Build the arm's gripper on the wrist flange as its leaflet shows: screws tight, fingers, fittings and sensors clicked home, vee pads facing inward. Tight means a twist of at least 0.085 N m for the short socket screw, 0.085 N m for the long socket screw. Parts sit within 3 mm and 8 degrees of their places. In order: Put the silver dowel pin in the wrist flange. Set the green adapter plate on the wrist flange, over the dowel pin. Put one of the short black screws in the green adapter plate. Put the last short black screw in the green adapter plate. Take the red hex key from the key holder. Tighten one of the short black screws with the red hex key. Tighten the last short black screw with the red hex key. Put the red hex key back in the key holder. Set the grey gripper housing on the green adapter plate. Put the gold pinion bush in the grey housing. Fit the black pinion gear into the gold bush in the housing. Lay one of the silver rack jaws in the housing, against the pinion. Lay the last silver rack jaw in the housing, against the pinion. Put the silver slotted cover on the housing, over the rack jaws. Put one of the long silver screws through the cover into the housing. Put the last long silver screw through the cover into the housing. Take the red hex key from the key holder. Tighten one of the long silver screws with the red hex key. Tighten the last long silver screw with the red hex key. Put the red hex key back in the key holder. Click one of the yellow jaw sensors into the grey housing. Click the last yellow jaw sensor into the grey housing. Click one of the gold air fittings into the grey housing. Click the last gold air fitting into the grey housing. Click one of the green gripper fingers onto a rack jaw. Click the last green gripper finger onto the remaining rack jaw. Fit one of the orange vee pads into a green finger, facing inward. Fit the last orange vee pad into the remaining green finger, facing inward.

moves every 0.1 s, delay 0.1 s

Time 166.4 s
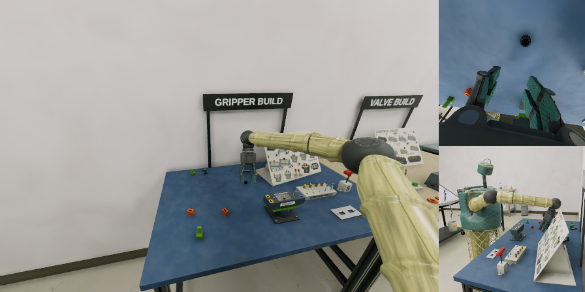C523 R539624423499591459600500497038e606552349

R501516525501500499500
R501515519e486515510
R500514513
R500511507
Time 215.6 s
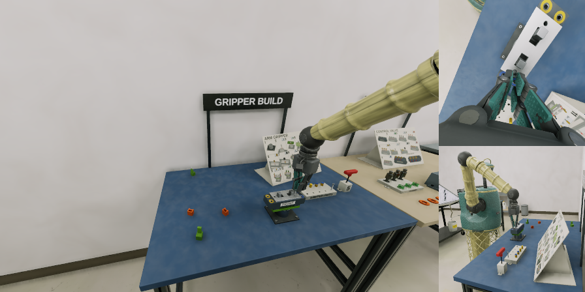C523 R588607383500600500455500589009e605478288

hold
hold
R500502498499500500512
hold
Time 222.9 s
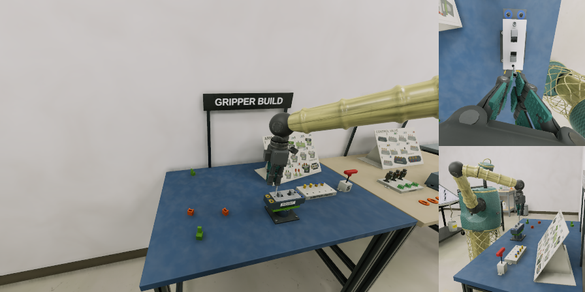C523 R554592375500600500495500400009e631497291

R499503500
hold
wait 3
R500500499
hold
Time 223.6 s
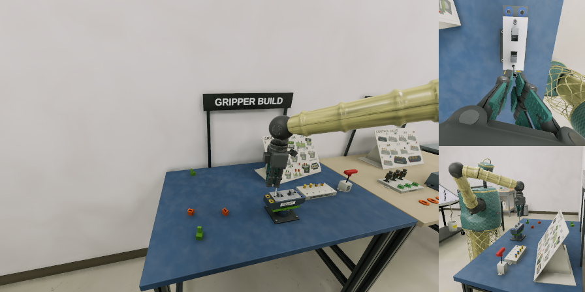C523 R554593375500600500495500400009e632498292

R500500500
hold
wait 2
R499501501
R499502502
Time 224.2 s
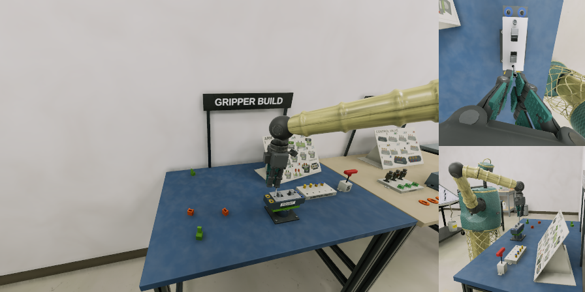C523 R554593375500600500495500400009e632498292

R500502502
R500502501
R499502500
R499503500
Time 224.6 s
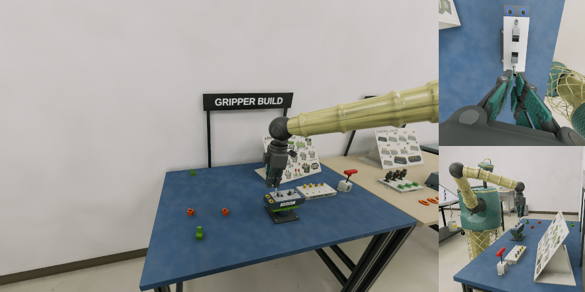C523 R554594376500600500495500400009e632499293

R499504500
R499504500
hold
hold
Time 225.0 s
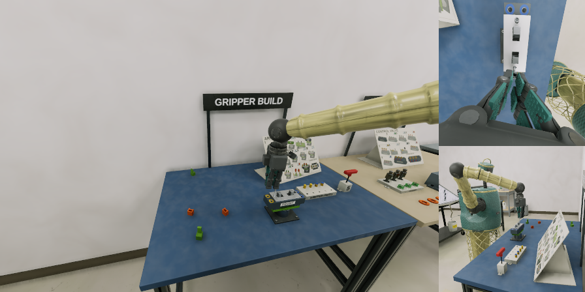C523 R554596376500600500495500400009e631499293

R500500499
hold
hold
hold
R499510500
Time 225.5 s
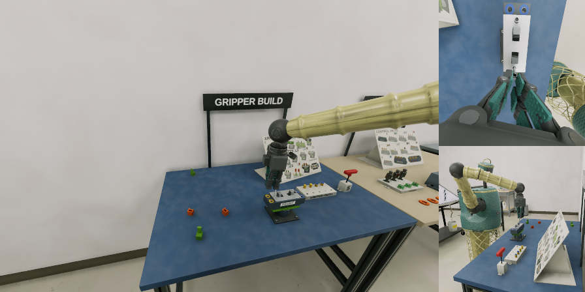C523 R554596376500600500495500400009e632499293

R500520500
R500524500
R500522499e501507509
R500515499e501506507
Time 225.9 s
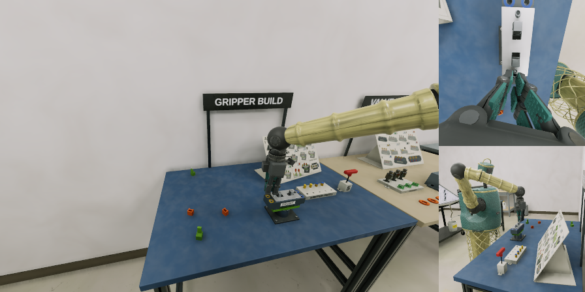C523 R554605376500600500495500400009e631500296

R500508500e500503504
R499504500e499502502
hold
hold
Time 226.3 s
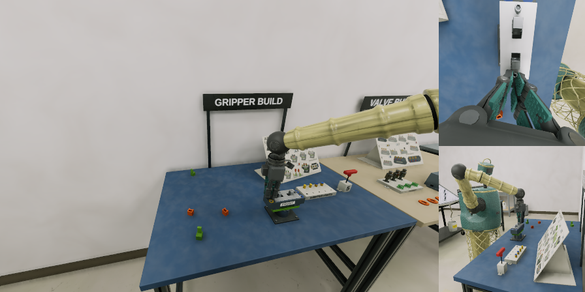C523 R554607376501600500495500400009e631502298

hold
R499503500500500500511
hold
hold
R499500500
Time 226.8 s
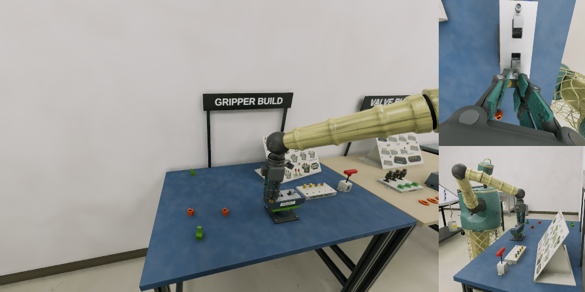C523 R554608376501600500495500400019e631501298

R500500500
hold
hold
R503487501
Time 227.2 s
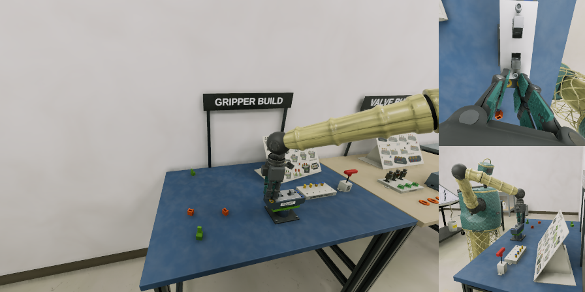C523 R554608376501600500495500400020e631502298

R510474504500499500536
R528470510500498500500e518505483
R546475516499497500500e527513483
R557485521499497500500e527517485
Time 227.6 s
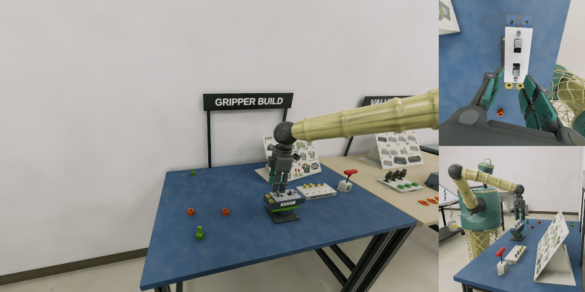C523 R566596380500600500498500400056e639504291

R559492522500497500500e524518488
R559495521500496500500e523519490
R560497521500496499500e519518493
R561499521500497499500e517518494
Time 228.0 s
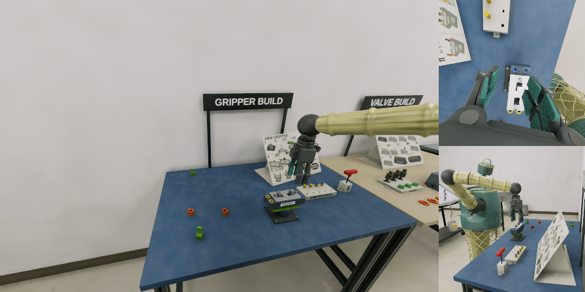C523 R592594390499600500503500400056e649512287

R561500522500497499500e515518496
R560499521501496499500e512516499
R559499521501496499500e509514501
R560498522501497499500e507514504
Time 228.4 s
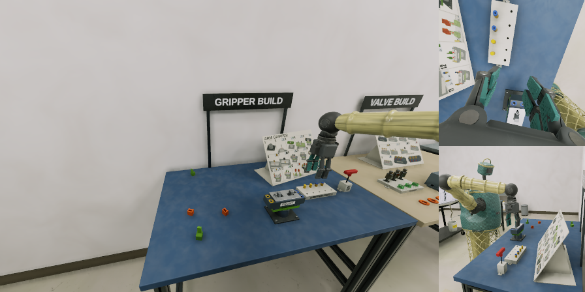C523 R616593398499600500508500400056e653518285

R560499522500497499500e505513507
R560499522500496498500e502512510
R559499521501496498500e500511513
R559499521501497499500e498511516
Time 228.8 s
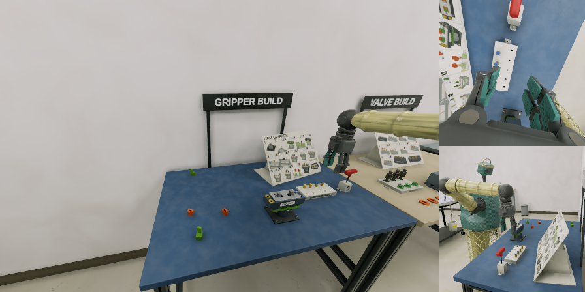C523 R642593408499600499513500401056e656524288

R559500522501497499500e496512519
R557503521501496499500e495514522
R553506520501496498500e494515524
R538511515
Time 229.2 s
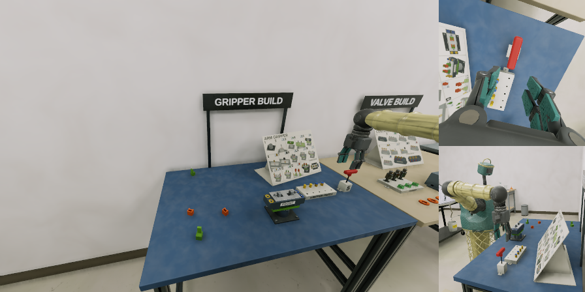C523 R671594418499600500519500402056e653532299

R523514509500499499500
R511512504
R502508501
hold
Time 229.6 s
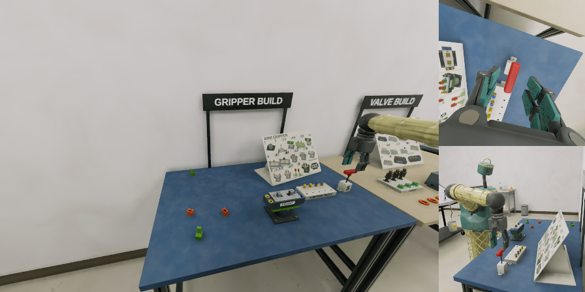C523 R677600420499600499520499402056e652536303

R498499500501500499500
hold
hold
hold
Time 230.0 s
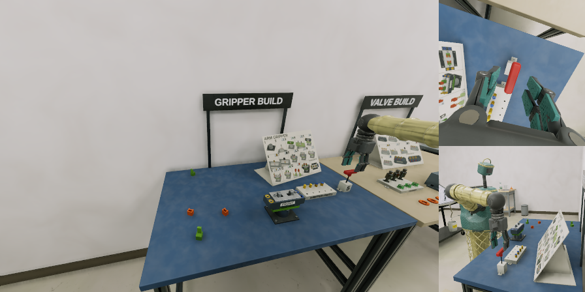C523 R677600420500600500520500402056e653536303

hold
R500499499
hold
hold
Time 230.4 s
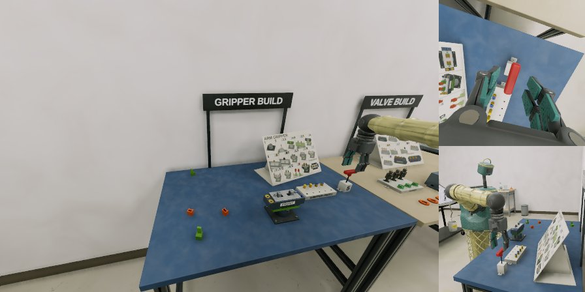C523 R678600420500600500520500402056e653536303

hold
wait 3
R498499500
R498499500
hold
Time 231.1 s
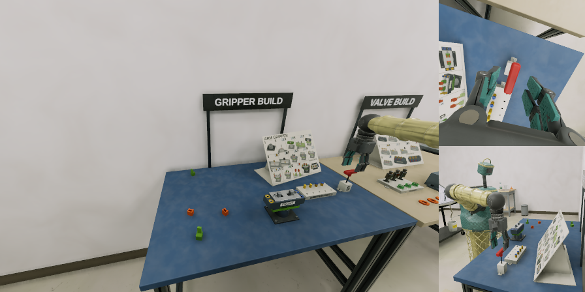C523 R677600420500600500520500402056e653536303

hold
R498508500500500500484
R496516501
R498519501
R500516500
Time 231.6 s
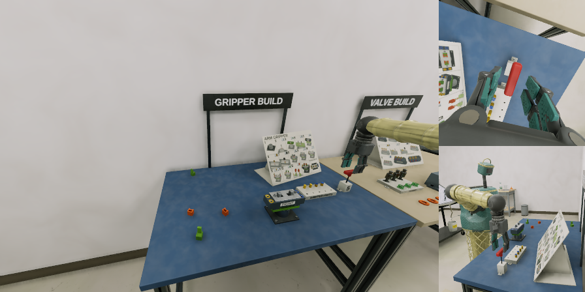C523 R676605421500600500520500402039e653537303

R500511499
R499506499
R498502500
hold
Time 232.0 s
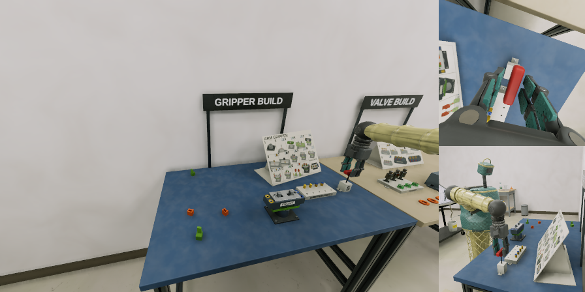C523 R677609421500600500520500402040e654538303

R499499500500500500460
R500499499
hold
R499499500
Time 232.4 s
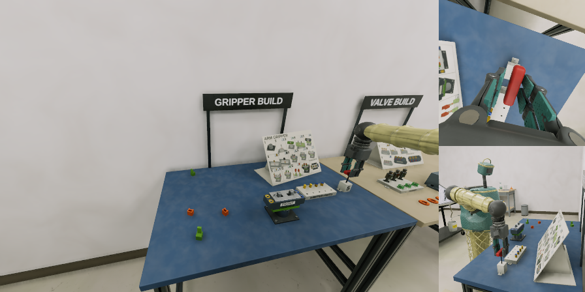C523 R677610421500600500520500402026e654539303

hold
R499499499
hold
R499499500
